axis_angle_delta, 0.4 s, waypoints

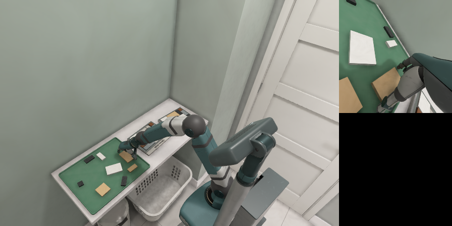R 597 203 23, 4 -9 -100, 89 45 0, 72, tips 15 -12 123, 15 106 124, 6 44 74. Base. Camera -173 604 1109, 55 -52 -65, -64 -76 7

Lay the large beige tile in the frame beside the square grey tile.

position: 0.0 0.0 -0.5; rotation: 0.78 0.20 0.59 0.1; gripper: 6.9; thumb: 0.0 0.5 0.1; index: 0.0 -0.6 0.1; middle: 0.0 0.0 0.0
base: 0.0 0.0 0.0
